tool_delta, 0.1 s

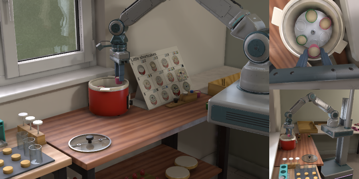R -69 511 1770, 0 100 -1, -42 1 91, 34. Base. Camera 1343, 0 31 95, 100 1 0

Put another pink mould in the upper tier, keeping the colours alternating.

R499500532500500500498 B500500500
